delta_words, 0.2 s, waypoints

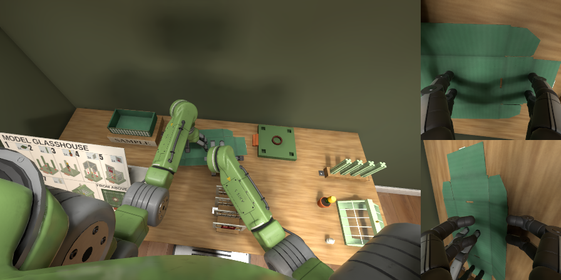R 29 753 347, -2 90 43, 3 43 -90, 48, tips 18 -32 130, 18 32 130, -18 32 130, -18 -32 131. L -91 767 409, 0 100 1, -100 0 -5, 126, tips 18 74 147, 18 -74 146, -18 -74 147, -18 74 147. Base. Head 8 60. Camera 1560, 0 87 50, 100 0 0

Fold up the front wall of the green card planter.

R left 1 up 5 away 7 tipaway 0 close 15t500499501i500495499m500494499r500500500 L left 3 down 12 near 5 tipnear 1 tipleft 2 close 9t500496502i500514504m500504501r500497501 B500500500 E500499
